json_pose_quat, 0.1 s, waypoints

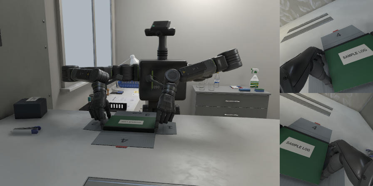R 444 -299 13, 5 29 -96, 97 -25 -2, 67, tips 5 -12 122, 17 108 123, 5 33 86, -9 31 82, -19 32 77. L 480 -87 14, -3 -29 -96, -100 7 1, 67, tips 6 13 122, 17 -106 124, 6 -33 87, -9 -30 82, -19 -32 77. Camera 1375 -188 346, -98 3 -21, 3 100 0
{"right": {"position": [0.444, -0.299, 0.013], "rotation": [0.099, -0.783, -0.605, -0.109], "gripper": 0.067, "thumb": [0.005, -0.012, 0.122], "index": [0.017, 0.108, 0.123], "middle": [0.005, 0.033, 0.086], "ring": [-0.009, 0.031, 0.082], "little": [-0.019, 0.032, 0.077]}, "left": {"position": [0.480, -0.087, 0.014], "rotation": [0.111, 0.675, -0.724, 0.095], "gripper": 0.067, "thumb": [0.006, 0.013, 0.122], "index": [0.017, -0.106, 0.124], "middle": [0.006, -0.033, 0.087], "ring": [-0.009, -0.030, 0.082], "little": [-0.019, -0.032, 0.077]}}

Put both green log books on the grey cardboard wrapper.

{"right": {"position": [0.444, -0.294, 0.013], "rotation": [0.096, -0.785, -0.602, -0.112], "thumb": [0.016, -0.012, 0.123], "index": [0.020, 0.107, 0.124], "ring": [-0.009, 0.030, 0.083], "little": [-0.017, 0.032, 0.077]}, "left": {"position": [0.477, -0.093, 0.015], "rotation": [0.117, 0.671, -0.726, 0.098], "thumb": [0.018, 0.013, 0.123], "index": [0.021, -0.107, 0.124], "little": [-0.018, -0.033, 0.076]}}
